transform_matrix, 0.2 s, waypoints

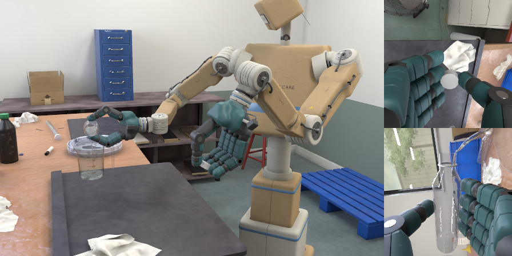R 409 -654 266, 67 -74 0, 9 8 -99, 42, tips 0 -36 180, 43 32 183, 14 32 183, -14 32 183, -43 32 183. L 675 -49 301, 36 -34 -87, 67 -55 49, 22, tips 0 30 180, 43 -17 184, 14 -17 184, -14 -17 184, -43 -17 183. Camera 1628 357 660, -87 -42 -25, -43 90 1
right matrix: -0.732 0.094 0.674 0.409 -0.669 0.080 -0.738 -0.654 -0.124 -0.992 0.004 0.266; gripper: 0.042; thumb: 0.000 -0.036 0.180; index: 0.043 0.032 0.183; middle: 0.014 0.032 0.183; ring: -0.014 0.032 0.183; little: -0.043 0.032 0.183
left matrix: 0.646 0.674 0.357 0.675 0.762 -0.548 -0.344 -0.049 -0.036 0.495 -0.868 0.301; gripper: 0.022; thumb: 0.000 0.030 0.180; index: 0.043 -0.017 0.184; middle: 0.014 -0.017 0.184; ring: -0.014 -0.017 0.184; little: -0.043 -0.017 0.183

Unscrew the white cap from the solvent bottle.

right matrix: -0.734 0.086 0.674 0.410 -0.670 0.070 -0.739 -0.654 -0.111 -0.994 0.006 0.265; gripper: 0.027; thumb: 0.000 -0.024 0.177; index: 0.043 0.025 0.182; middle: 0.014 0.026 0.182; ring: -0.014 0.025 0.182; little: -0.043 0.025 0.182
left matrix: 0.656 0.666 0.355 0.675 0.754 -0.559 -0.345 -0.049 -0.031 0.494 -0.869 0.301; gripper: 0.006; thumb: 0.000 0.018 0.176; index: 0.043 -0.011 0.182; middle: 0.014 -0.010 0.182; ring: -0.014 -0.011 0.182; little: -0.043 -0.011 0.182
